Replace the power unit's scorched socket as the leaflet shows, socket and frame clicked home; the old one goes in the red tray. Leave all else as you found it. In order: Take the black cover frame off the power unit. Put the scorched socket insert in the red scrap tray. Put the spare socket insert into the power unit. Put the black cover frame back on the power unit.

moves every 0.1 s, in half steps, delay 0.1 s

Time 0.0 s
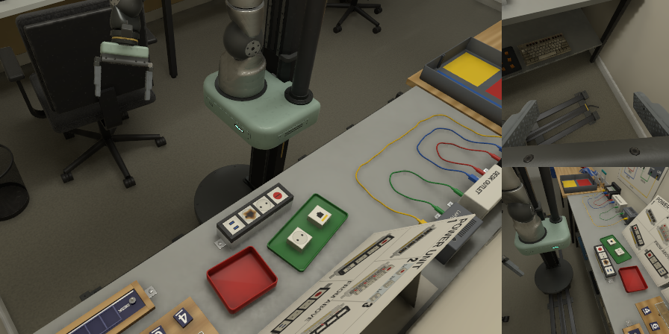C549 R429674453497576435408473473110e495566507

hold
R506500494501492508500
R513502485503480518500
R524504472506464534500
R535506459507448550496
R543508455510440557500
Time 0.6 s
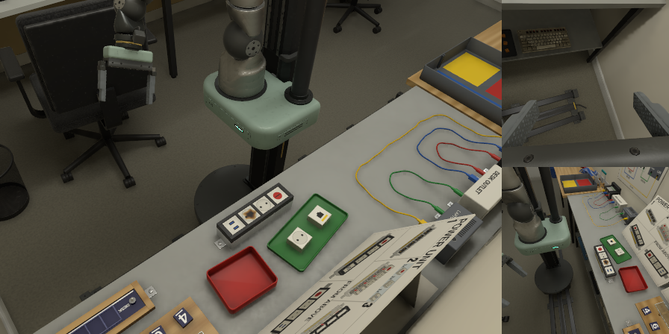C549 R434675447494578437427454449106e498566507

R543508453512436557500
R543508453512434557500
R545508453512434555497
R545508455514434555500
R545508455516434555500
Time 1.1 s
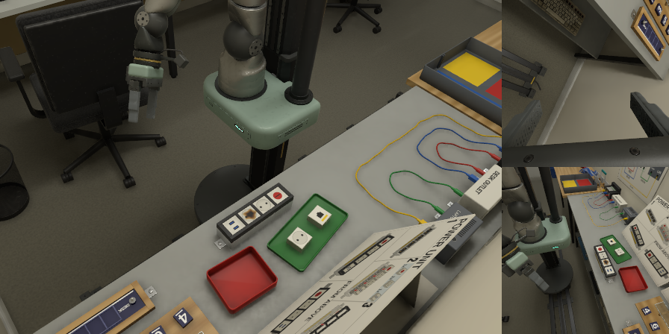C549 R446677434488581442501442419103e503566508

R545508455516434553500
R547508455518432553497
R547510457518432551500
R547510457518432551500
R540508465517442543500
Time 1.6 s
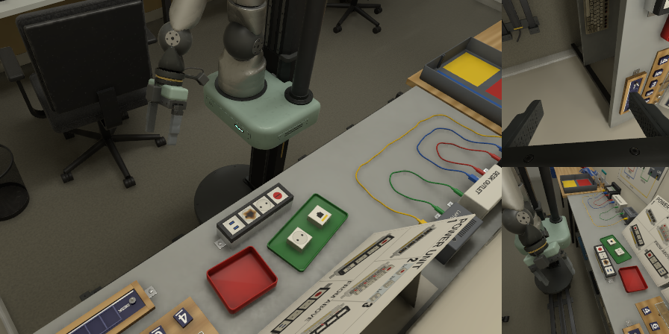C549 R459680422483583447573475437100e503566506

R530506474512456531500
R525504480510466523500
R523504480509468521497
R521504483509470521500
R521506485511472519500
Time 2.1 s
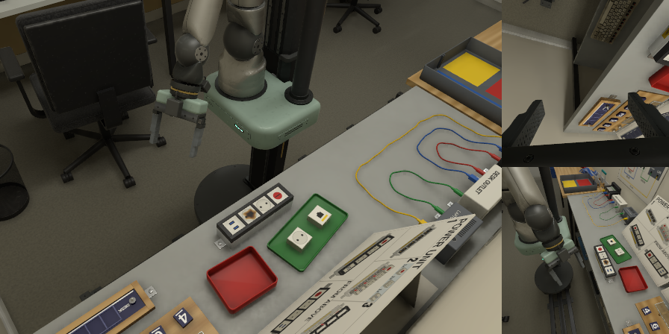C549 R466681416480584450594501466097e502566502

R521506485511474519500
R519506485509476519500
R517504487507476518500
R519504487509474517497
R531508478514458527500
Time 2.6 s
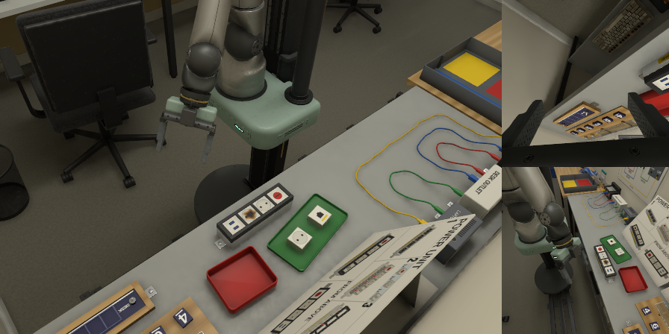C549 R471683412478585452598520490094e501567499

R542512469521440539500
R550512465525432544500e477506461
R554514466527430544500e475510458
R552514468527430542500
R556516470529428540496
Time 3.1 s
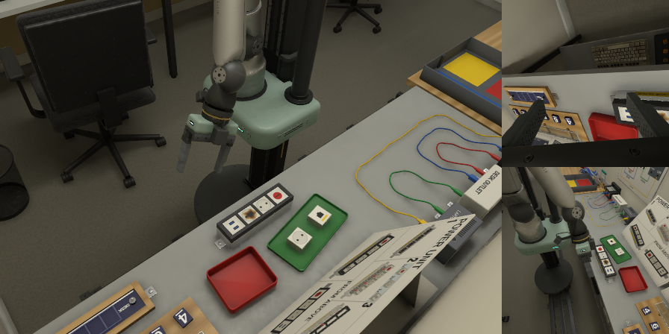C549 R484686403473586458569548554094e496569489

R556516474531428540500
R556518476531428540500
R559520478531428538500
R559520482533428536497
R559520486533428536500
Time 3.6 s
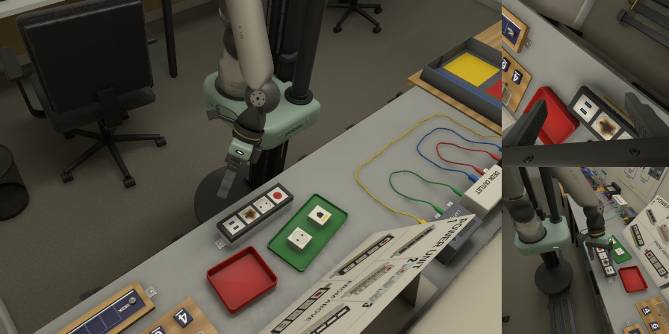C549 R500691396468588464498538593087e492574473

R559522490535428536500
R556522494532434532500
R548520499528442526500
R536514500521458519500
R522508500513474511500
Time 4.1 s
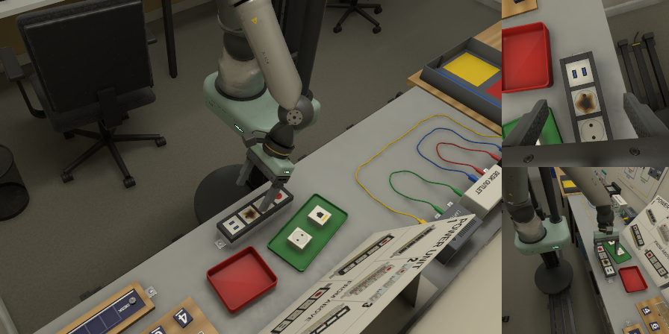C549 R514697395463588469441504581087e492581460

R510504501506486506500
hold
hold
R502516502500500500496
R502534504500500500491
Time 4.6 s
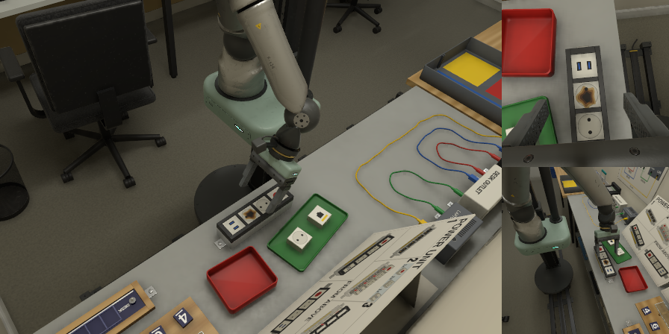C549 R515698395463588469436500577083e492582458

R504548504
R504552504500498500495
R502546504e498526466
R502534502e496522474
R500524502e499514482
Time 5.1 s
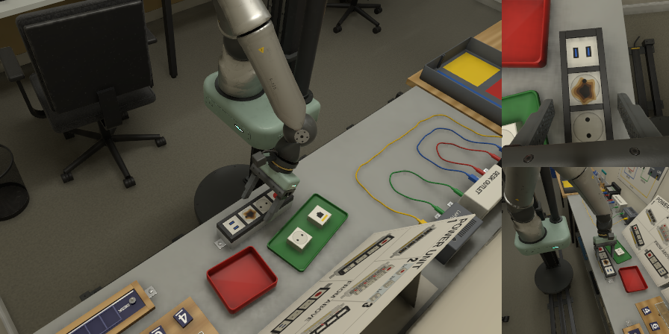C549 R516711396463588469435500576073e492589449

R500518500500500500496
R500512500
R500508500
R500504500
hold
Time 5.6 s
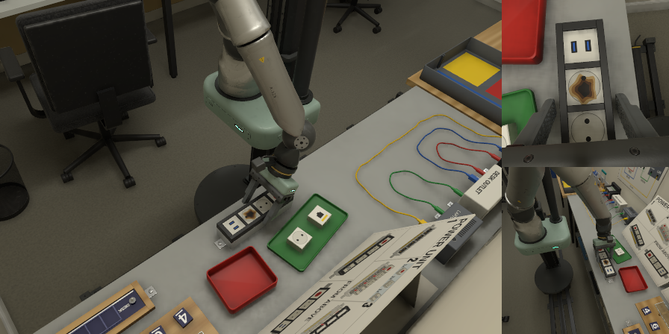C549 R516714396463588469435500576069e493591447

hold
R500500500498500500476
hold
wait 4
R502496500
R502490500
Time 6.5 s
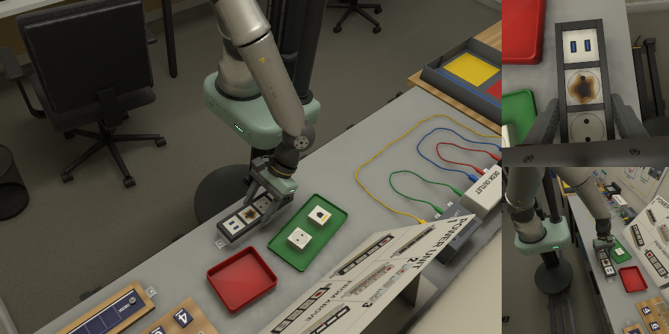C549 R516714396463588469435500576057e493590447

R502482500
R500478502
R502470504
R509460509
R530466530
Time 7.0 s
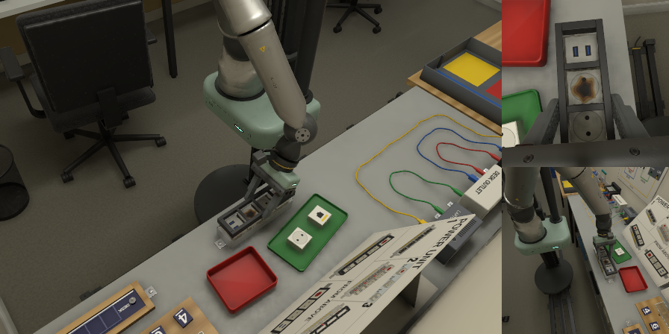C549 R517706397463588468435500576057e493586452

R554478552
R569488565
R571496571
R571500573
R571502573e538502495
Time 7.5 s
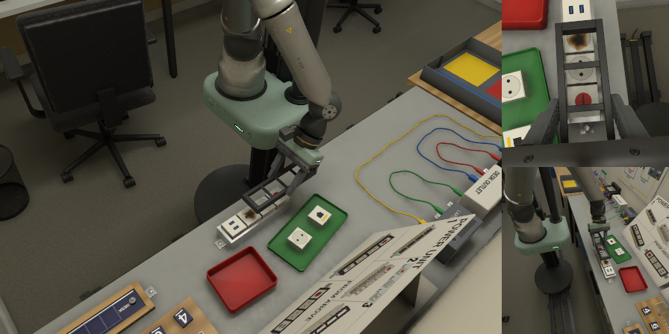C549 R535703414463587468435500576057e504582456

R573502571
R573500571
R573500573
R569506569
R556534556
